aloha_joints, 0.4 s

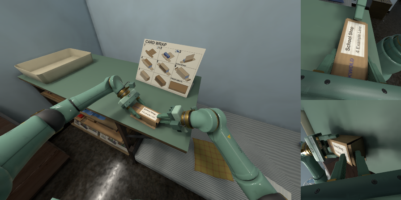R joints 38 19 -36 119 -153 85 50, 486 14 54, 30 76 -58, -21 -54 -82, 22. L joints 67 36 -56 77 -98 101 -113, 527 120 32, -30 -76 -58, -93 37 0, 62. Torso joints 220. Base. Camera 200 15 456, 70 13 -70, 18 -98 0
[1.177, 0.626, -0.974, 1.338, -1.710, 1.764, -1.979, 0.56, 0.666, 0.336, -0.624, 2.074, -2.671, 1.475, 0.864, 0.20, 0.220, 0.000, 0.000, 0.000]

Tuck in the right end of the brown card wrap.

[1.178, 0.624, -0.977, 1.336, -1.712, 1.766, -1.978, 0.53, 0.684, 0.309, -0.640, 2.047, -2.686, 1.472, 0.871, 0.20, 0.220, 0.000, 0.000, 0.000]
